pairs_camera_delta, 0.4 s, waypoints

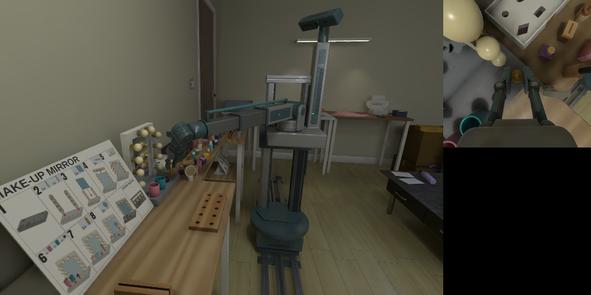R -238 82 1101, -36 60 71, 81 -17 56, 20. Base. Camera 492, 1 -96 -29

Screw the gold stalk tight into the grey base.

position x=-1 y=+1 z=+1 rotation rx=-0.2 ry=+30.4 rz=+9.4 grip=+15
